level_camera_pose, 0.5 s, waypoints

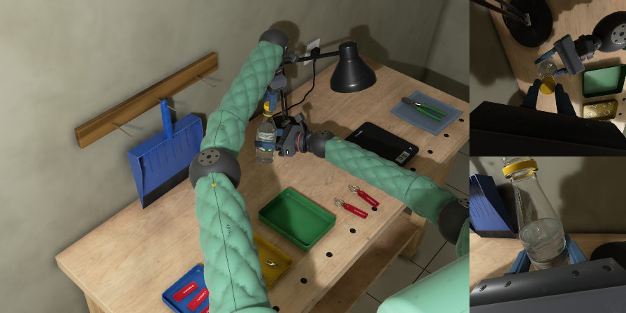R 107 1167 1337, -90 21 37, 38 0 92, 57. L 122 1020 1331, 0 100 -1, 40 0 -92, 30. Camera 1259, 1 68 73, 100 -2 0
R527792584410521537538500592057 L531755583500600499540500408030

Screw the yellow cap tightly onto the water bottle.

R527792584410521537538500592053 L530758583500600500540500408021
